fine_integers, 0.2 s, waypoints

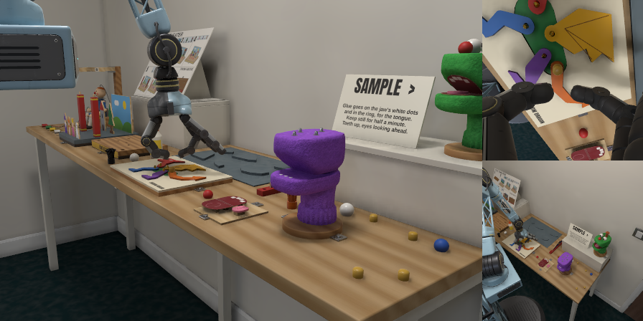R 394 397 63, 5 -1 -100, 99 -13 5, 21, tips 0 -24 158, 30 119 162, 0 21 160, -30 125 157. Camera 186 -746 313, 32 92 -22, 94 -33 -1
39438,39711,6266,23289,20469,482,2120,0,-2374,15798,3034,11896,16201,0,2077,16009,-3034,12452,15704

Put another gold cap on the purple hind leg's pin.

40558,35517,9394,23302,20458,447,2131,0,-2348,15801,3034,12377,15742,0,2090,16002,-3034,12451,15764
